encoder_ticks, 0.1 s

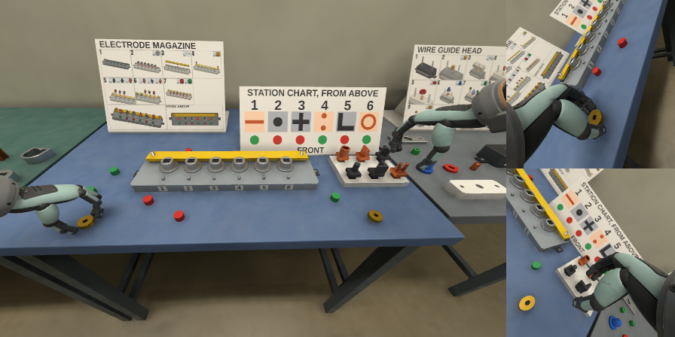R joints 97 101 -49 112 119 -86 54, 560 -322 138, 0 0 -100, 98 20 0, 43, tips 12 11 105, 18 67 105, 4 67 105. L joints 65 112 -42 123 116 -50 19, 517 318 16, -1 0 -100, -86 51 0, 30, tips 13 -18 105, 18 -61 105, 3 -60 106. Torso joints 72. Base. Head -3 18. Camera 294 -5 340, 76 -5 -65, -5 -100 2
3148,3202,1496,3324,3407,1072,2662,43,12,11,105,18,67,105,4,67,105,2785,3321,1570,3448,3369,1479,2268,30,13,-18,105,18,-61,105,3,-60,106,72,0,0,2048,2014,2252

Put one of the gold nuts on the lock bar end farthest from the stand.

3148,3202,1496,3324,3407,1072,2662,44,13,11,105,18,67,105,4,67,105,2783,3319,1568,3448,3362,1483,2269,21,13,-23,105,18,-57,105,3,-54,106,72,0,0,2048,2014,2253
